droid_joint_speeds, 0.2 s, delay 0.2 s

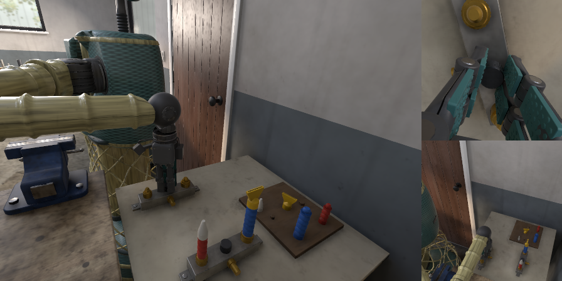R joints 91 50 86 128 88 87 -148, 570 -136 56, 0 0 -100, -72 69 0, 21. Torso joints 602. Base. Camera 1009 -400 434, -64 64 -41, 69 72 5

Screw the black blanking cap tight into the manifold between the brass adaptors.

[-0.03, 0.00, 0.03, 0.00, -0.01, 0.02, 1.89, 1.00, 0.004, 0.000, 0.000, 0.00]
